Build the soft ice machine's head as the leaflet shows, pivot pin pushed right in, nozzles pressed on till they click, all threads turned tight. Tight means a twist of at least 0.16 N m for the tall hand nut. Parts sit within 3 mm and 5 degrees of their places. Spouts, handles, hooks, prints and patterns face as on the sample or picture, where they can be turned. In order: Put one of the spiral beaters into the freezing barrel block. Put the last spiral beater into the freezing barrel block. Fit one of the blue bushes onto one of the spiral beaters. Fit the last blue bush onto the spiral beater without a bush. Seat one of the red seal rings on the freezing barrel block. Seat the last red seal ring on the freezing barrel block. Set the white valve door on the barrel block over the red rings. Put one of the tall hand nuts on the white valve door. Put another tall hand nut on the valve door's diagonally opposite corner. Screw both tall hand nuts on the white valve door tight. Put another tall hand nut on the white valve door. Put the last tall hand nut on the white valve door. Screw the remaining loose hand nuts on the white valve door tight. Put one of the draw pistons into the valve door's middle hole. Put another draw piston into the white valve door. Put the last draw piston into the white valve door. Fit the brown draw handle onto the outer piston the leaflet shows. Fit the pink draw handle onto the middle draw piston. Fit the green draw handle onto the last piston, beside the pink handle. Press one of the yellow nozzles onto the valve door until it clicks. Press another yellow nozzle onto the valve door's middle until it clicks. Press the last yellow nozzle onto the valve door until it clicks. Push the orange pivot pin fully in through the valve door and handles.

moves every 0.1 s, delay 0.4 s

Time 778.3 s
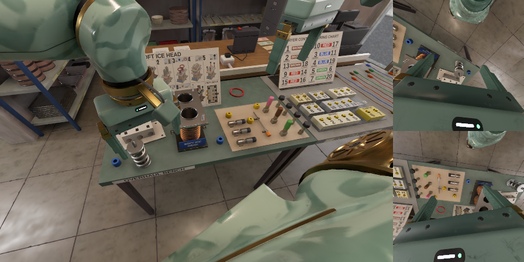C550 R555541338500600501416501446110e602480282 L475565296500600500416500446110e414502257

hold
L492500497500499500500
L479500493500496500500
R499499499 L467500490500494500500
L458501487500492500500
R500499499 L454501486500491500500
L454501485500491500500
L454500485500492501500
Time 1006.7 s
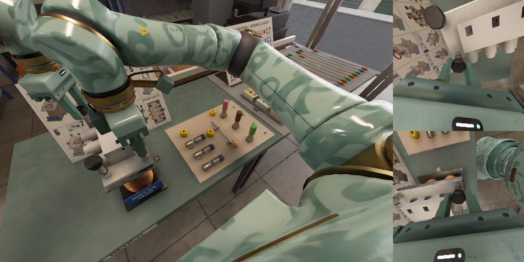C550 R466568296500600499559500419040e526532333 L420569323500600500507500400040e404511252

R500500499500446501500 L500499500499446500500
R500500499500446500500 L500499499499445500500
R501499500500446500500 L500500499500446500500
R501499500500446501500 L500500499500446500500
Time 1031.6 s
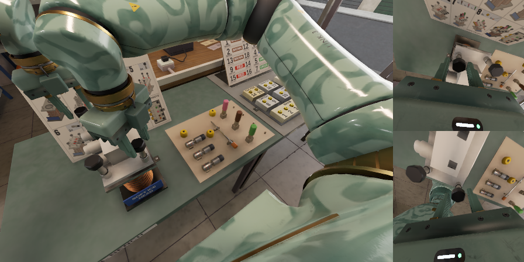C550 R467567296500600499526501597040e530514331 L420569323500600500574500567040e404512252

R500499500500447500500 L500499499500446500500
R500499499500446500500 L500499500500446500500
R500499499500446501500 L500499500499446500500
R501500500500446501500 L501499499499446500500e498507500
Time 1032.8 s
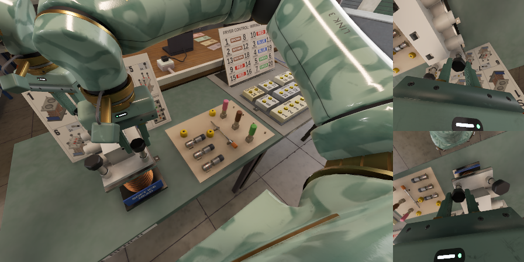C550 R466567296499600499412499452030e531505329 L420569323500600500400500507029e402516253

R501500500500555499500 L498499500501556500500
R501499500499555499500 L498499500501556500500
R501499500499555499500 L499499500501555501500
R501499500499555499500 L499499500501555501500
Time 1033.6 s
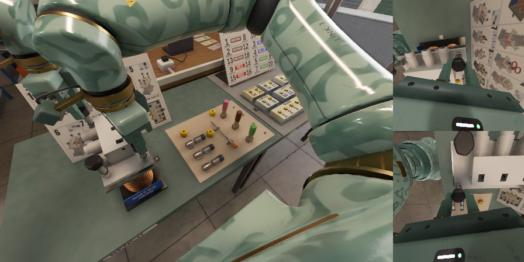C550 R466568296499600500438500578029e530510330 L420569323500600499489501599029e403513253

R501499499499554500500e499512503 L499499499501556500500
R501499499499554500500 L499499499501555499500
R501499499499555500500 L499499499501555499500
R501499498499555500500 L498499499501556499500
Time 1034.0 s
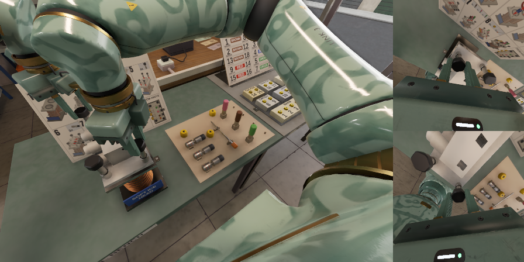C550 R466568296499600500517500599029e530513331 L420569323500600499567501574029e404512253

R501499498499554500500 L498499499501556499500
R501499498499554500500 L498499499501556500500
R500498498499554501500 L498499499501555500500
R500498498499554501500 L498499499501555500500
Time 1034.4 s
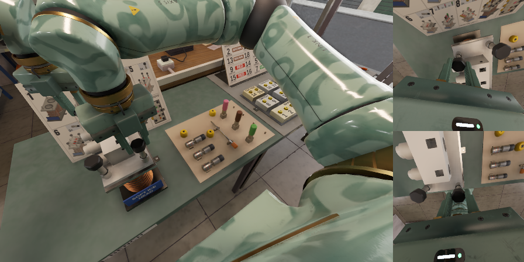C550 R466568296500600500585500553029e529517332 L420569323499600499600501501029e404511253

R500498498499555501500e499516502 L497499499501556500500
R500498498499551501500 L497499499501552500500
R500498498499531500500 L497498499501532500500
L497498500501512501500
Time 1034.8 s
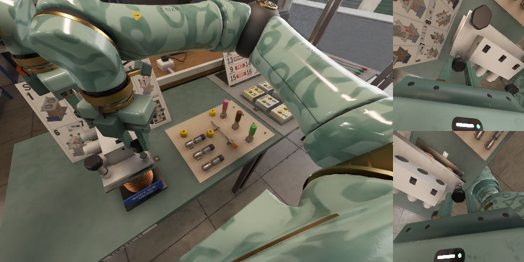C550 R466568296500600500596500473029e528522332 L421569323500600500567500426029e404510252

hold
hold
L500499499500500500500
hold
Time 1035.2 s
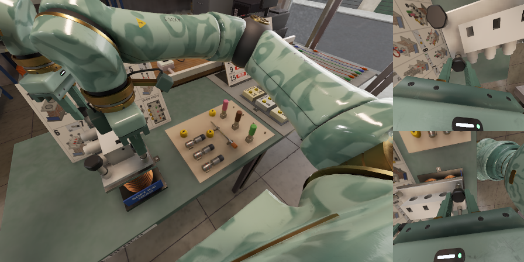C550 R466568296500600500557500418029e527527333 L420569323501600499505499400029e404509252

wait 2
R499498498500497500511 L498499499500498500511
R499498498500491500500 L497499500501492501500
R500498499500473500500 L498499499500474501500
R501500500500455500500 L500499499500455500500
R501500500500447500500 L501499500500447500500
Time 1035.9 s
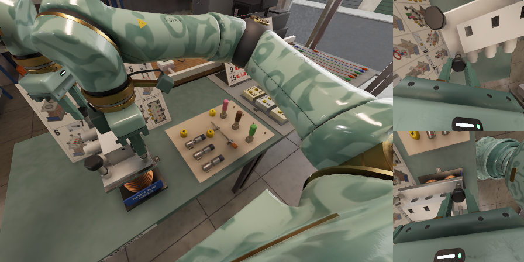C550 R467568296500600500557500418029e527527333 L421569323500600499504499400030e405509252

R500499499500445500500 L500499500500446500500
R500499499500446500500 L501499499500446499500
R501500500500446500500 L501500499500445499500
R501500500500446501500 L500500500499445500500
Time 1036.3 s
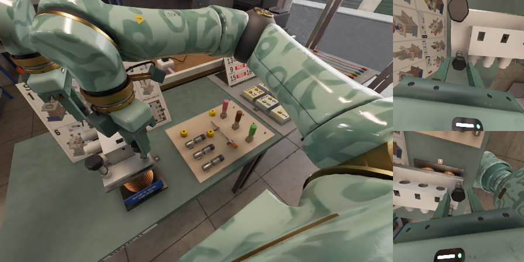C550 R466568296500600500593500464040e528523333 L420569323500600500560500420040e404510252

R500499500500446501500 L500499500499446500500
R500499500500446500500 L501499499500446500500
R500499499500446500500 L500499499500446500500
R500500499500445500500 L500499499500446500500
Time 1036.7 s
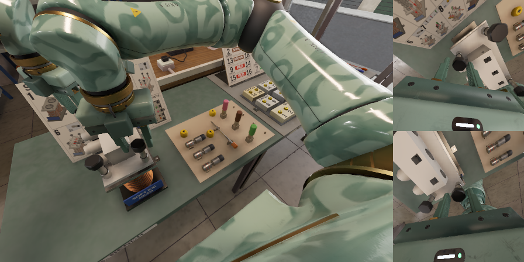C550 R466568296499600499589501546040e529518332 L420569323500600500600500491040e404511252

R501500500500446501500 L500499500499446500500
R501499499500446501500 L500500500499446500500
R500499500500445500500 L501500499499445500500
R500500499500446500500 L500499499500446500500
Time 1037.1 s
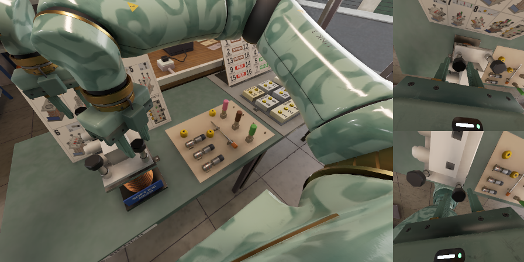C550 R466568296500600499525501597040e530513331 L420569323500600500574500567040e404511252

R500499499500446501500 L500499499500446500500
R501499500500446500500 L501500499499446500500
R501500500500446500500 L501500500499446500500
R500499499500446501500 L500499500500446500500
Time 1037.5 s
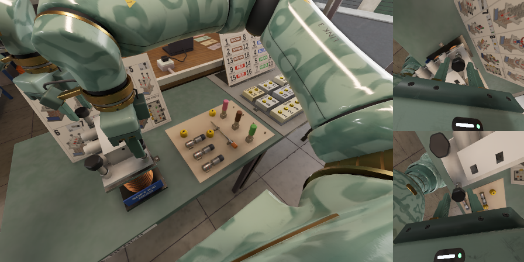C550 R466568296500600499454501589040e530511330 L420569323500600500510500600040e403512252

R500499500500446501500 L500499499500446500500
R501500500500446500500 L500499499499446500500
R501500499500450500480 L501500499499449500480
R500499499500472500500 L500500500500471500500
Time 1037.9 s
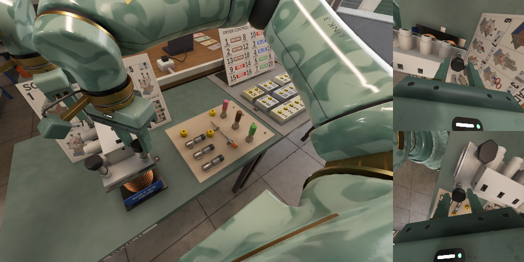C550 R466568296499600499403500526040e530508329 L420569323500600500433500574040e403513253

R501499499500498500500 L498500500501498500500
R501499499500525500500 L498500500501525500500
R501499499500546499500 L498500500501545500500
R501499499500554499500 L498500500501554500500
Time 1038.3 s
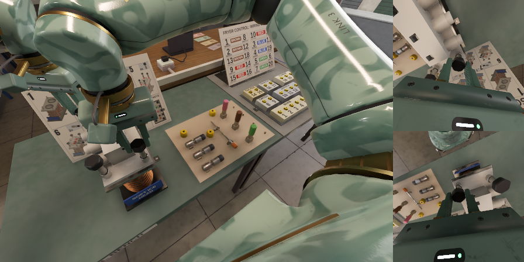C550 R466568296499600499412499453030e531506329 L420569323500600499400500508029e403515253

R501499499500555499500e499508503 L498500500501556500500
R501499499500555499500 L498500500501556500500
R501499499499555499500 L498500500501555500500
R501499499499555499500 L498500500501555500500
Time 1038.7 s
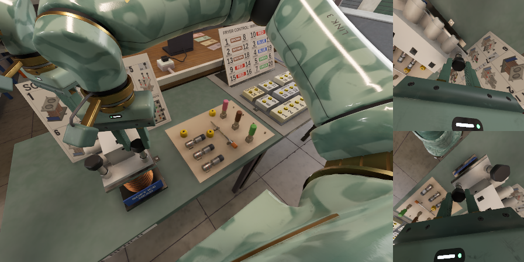C550 R466568296499600499400499496030e531506329 L420569323500600499413500550029e403514253

R501499499499555499500 L498500500501555500500
R501499499499556499500 L498500500501555500500
R501499499499556499500 L498500500502555500500
R501499499499555499500 L498499500502555500500
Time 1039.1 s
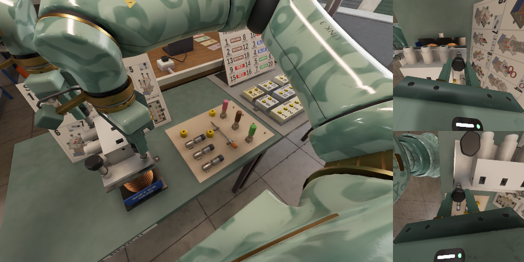C550 R466568296499600500430499571030e530510330 L420569323500600499479501598029e403513253

R501499499499556500500 L498499500502556500500
R501499499499555500500 L498499499502556500500
R501498499498555500500 L498499499502555500500
R501498499498556500500 L498499499501555500500
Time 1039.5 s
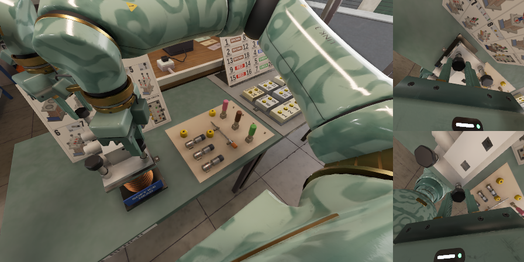C550 R466568296499600500506500600030e530512331 L420569323500600499559501581029e404512253

R501498499499556500500e499514503 L498499499501555500500
R501498499499556500500 L498499499501556500500
R500498499499555500500 L498499499501556500500
R500498499499555500500 L498499499501556500500
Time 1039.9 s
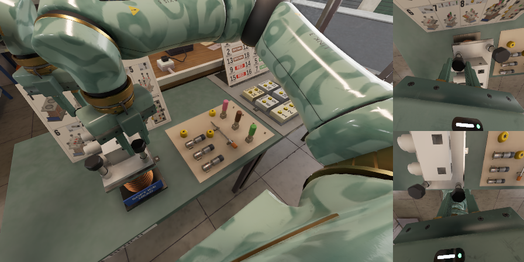C550 R466568296499600500578500563030e529516331 L420569323500600499599500511029e404510253

R500498499499555500500 L498499499501555500500
R500498499499555500500 L497499499501555500500
R500498499499551500500 L497499499501552500500
R500498499499531500500 L497499500500532500500
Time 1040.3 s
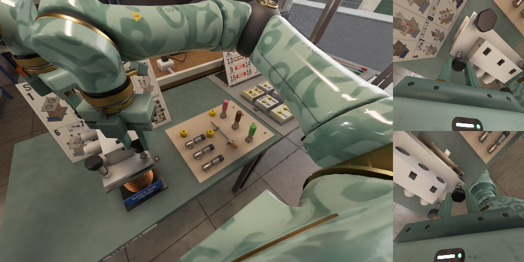C550 R466568296500600500596500473030e528522332 L420569323500600500567500426029e405509252

L497499500500512500500
R500498499500501500500
hold
L500500499500500500500
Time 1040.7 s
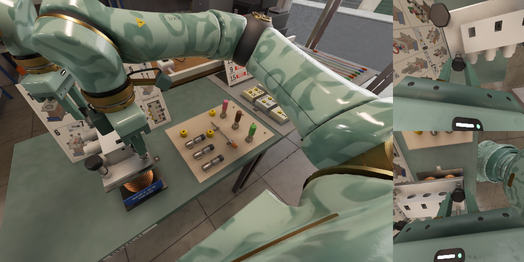C550 R466568296500600500557500418030e527527333 L420569323500600500506500400029e405509252

hold
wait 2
L500499499500500500500
hold
hold
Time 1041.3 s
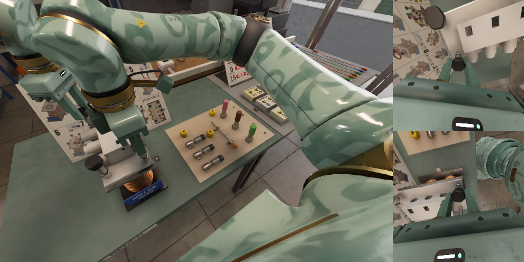C550 R466568296500600500557500418030e527527333 L421569323500600500504500400029e405509252

hold
R500498499500500500511 L500499499500500500511
R500498499500498500500 L499499500500498500500
R500498499500491500500 L498499500500492500500
R501499499500473500500 L499499499500474500500
R501500500500455500500 L499499499500455500500
R501500499500448500500 L500500500500448500500
R500500499500446500500 L501500500499446500500
R500499500500446501500 L501499499499446500500
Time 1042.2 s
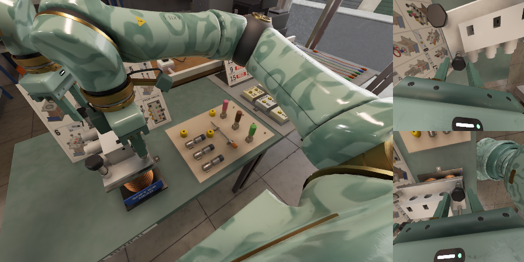C550 R466568296500600500566500425041e528525333 L420569323500600500515500401040e405509252

R501499500500446501500 L500499499500446501500
R501500499500446500500 L500499499500446501500
R500500499500446500500 L501499499500446500500
R500499500500446500500 L500500500500446499500
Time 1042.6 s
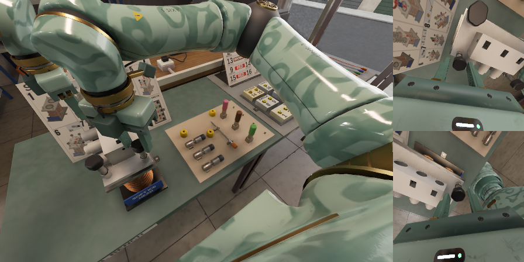C550 R466568296500600499599500485041e528521332 L420569323500600500575499434040e405510252

R500499500500445501500 L500500500500445500500
R501500499500446501500 L500499499499445500500
R501499499500446501500 L501499499499446500500
R500499499500446500500 L500499500500446500500
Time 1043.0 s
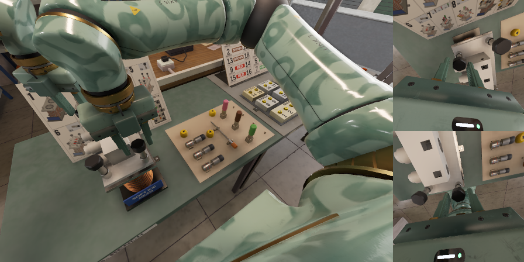C550 R466568296500600499578501563041e529516332 L420569323500600500599500511040e404510252

R500499500501446500500 L500499500500446500500
R500500500500446501500 L500500499500446500500
R501499499500446501500 L500500499499446500500
R501500500500445500500 L501499500499445500500
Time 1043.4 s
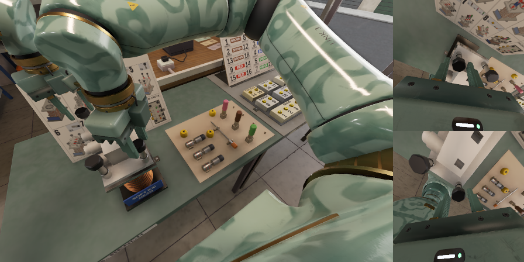C550 R466568296499600499505501600041e530512331 L420569323500600500558500581040e404511252

R500500500500446500500 L501499500500446500500
R500499499500446500500 L500500499500446500500
R501499499500446500500 L500500499500446500500
R500499500500446501500 L500499499500446500500
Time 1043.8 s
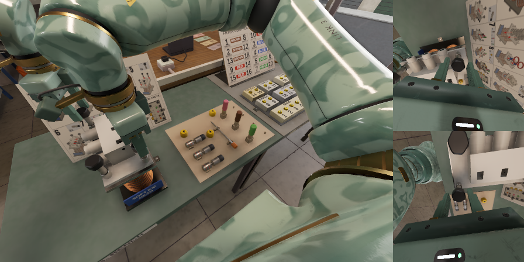C550 R466568296499600499429500571041e531509330 L420569323500600500479500598040e404512252

R500500500500450501479 L500499499499450500480
R501500499500472500500 L500500500499472500500
R500499499500498500500 L500500500500498500500
R501499499500525499500 L498500500501525500500
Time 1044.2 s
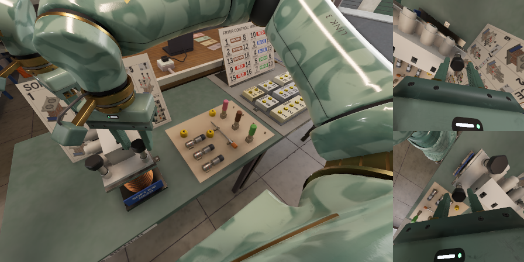C550 R466568296500600499400500495041e531506329 L420569323500600500413500550040e403513253

R501499499500546499500 L498500500501545500500
R501499499500554499500 L498500500501553500500
R501499499500555499500 L498500501501556500500
R501499499499555499500 L499500500501556500500
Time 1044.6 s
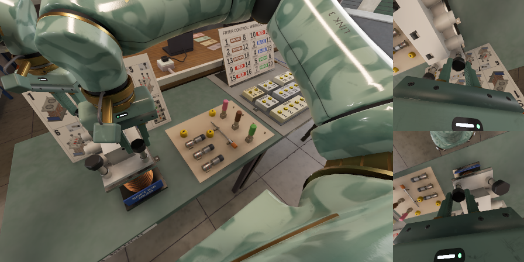C550 R466568296499600499411499454029e531505329 L420569323500600499400500509029e403514253

R501499499499556499500e498510503 L499500500501556500500
R501499499499555499500 L499499500501555500500
R501499499499555499500 L499499500501555500500
R501499499499554499500 L499499500501555500500
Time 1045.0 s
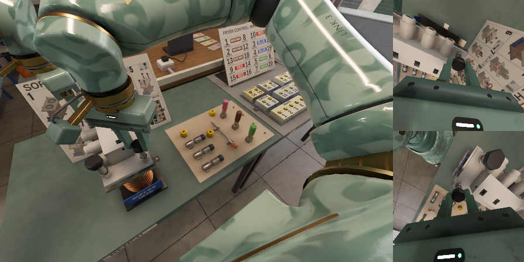C550 R466568296499600500407499537029e531508329 L420569323500600499442501581029e404512253

R501499499499554499500 L499499500502556500500
R501499499499555499500 L499499500502556500500
R501499499499554500500 L499499500501555500500
R501499499499554500500 L499499499501555500500
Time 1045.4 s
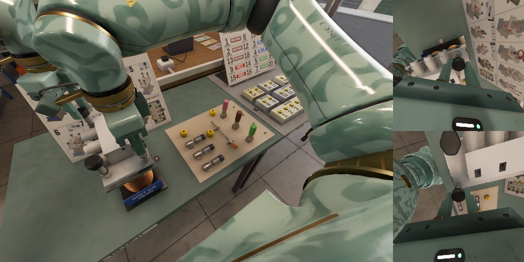C550 R466568296499600500466500594029e530511330 L420569323500600499520501598029e404511253

R501498499499554500500 L499499499501556499500
R501498499499554500500 L499499499501556499500
R501498499499555500500 L498499499501556499500
R501498499499555500500 L498499499501556499500
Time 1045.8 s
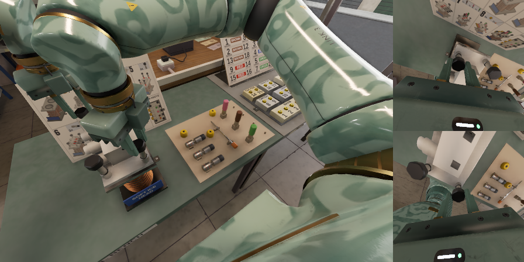C550 R466568296499600500537500593029e530513331 L420569323500600499581501559029e405510253

R501498499499554501500 L498499499501555500500
R501498499499554501500e500516503 L498499499501555500500
R500498499499554501500 L498499499501555500500
R500498499499554501500 L498499499501555500500
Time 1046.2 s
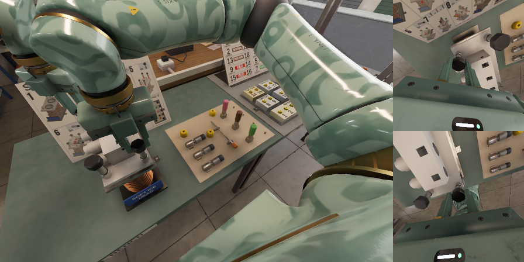C550 R466568296500600500594500534029e529517332 L420569323500600500598500479029e405509252

R500498499499551500500 L498499499501552500500
R500498499499531500500 L498499500501532500500
L498499500501512501500
R500498499500502500500
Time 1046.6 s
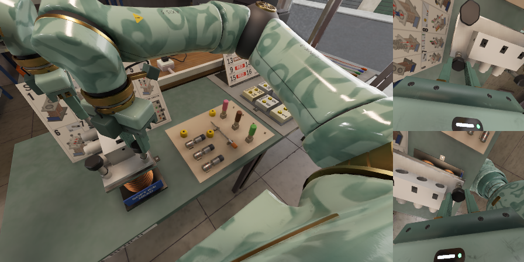C550 R466568296500600500589500454029e528523333 L420570323500600500551500414029e405509252

hold
hold
hold
hold
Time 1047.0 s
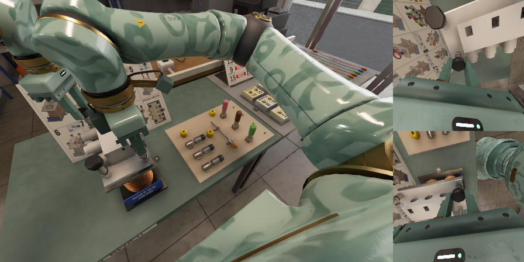C550 R466568296500600500557500418029e527526333 L420570323500600499504499400029e405509252

R500497499
hold
R500496498
hold
hold
R500499499 L500499499500500500500
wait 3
R500498499500497500511 L499499499500498500512
R500497498500491500500 L497499500500492500500
R500497498500473500500 L498499500500474501500
R500499499500455500500 L500499500500456501500
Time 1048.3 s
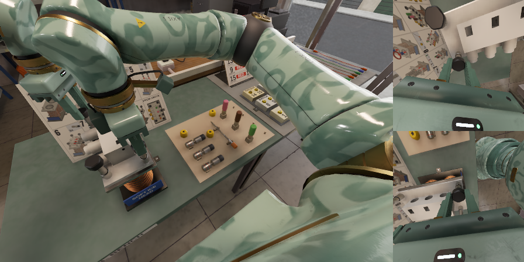C550 R466568296500600500556500417029e527526333 L421570323500600499504499400029e405509252

R501499500500447500500 L501499499500448500500
R501500500500446500500 L501499499500446500500
R500500500500446501500 L500499499500446500500
R500499500500446501500 L500500500500445500500
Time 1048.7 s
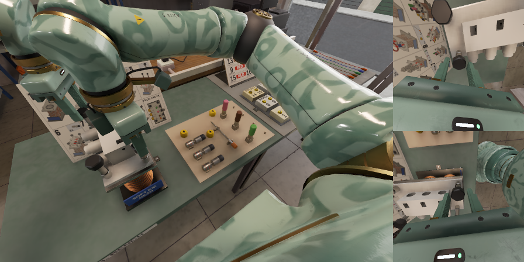C550 R466568296500600500572500430040e527524333 L420570323500600500524500403041e405509253

R501499500500446500500 L500500500500445500500
R501499499500445500500 L501499499500446500500
R500499499500446500500 L501499499500446500500
R500500499500446501500 L500500499499446500500
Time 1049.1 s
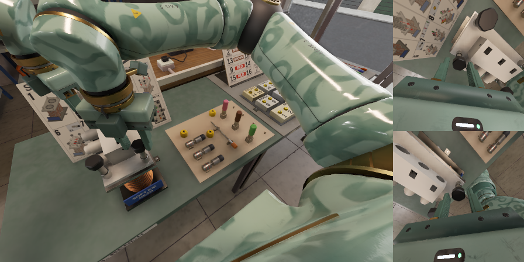C550 R466568296499600499600501506040e529519332 L420569323500600500587500450041e405509252

R501500500500446501500 L500500499499446500500
R501499500500446500500 L501499500500445500500
R500499499500446500500 L500499500500446500500
R500500499500446500500 L500499499500446500500
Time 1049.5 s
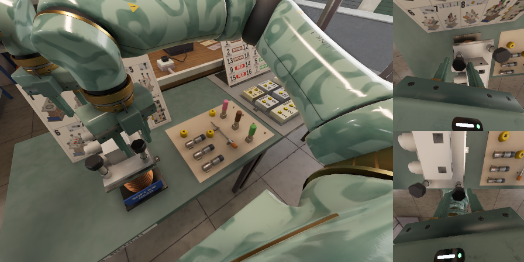C550 R466568296500600499563501578040e529514331 L420569323500600500595500532041e404510252

R500499500500446501500 L500499499500445500500
R501499500500446501500 L500499500500446500500
R501500500500445501500 L501500500499446500500
R500499499500445500500 L501500499499445500500
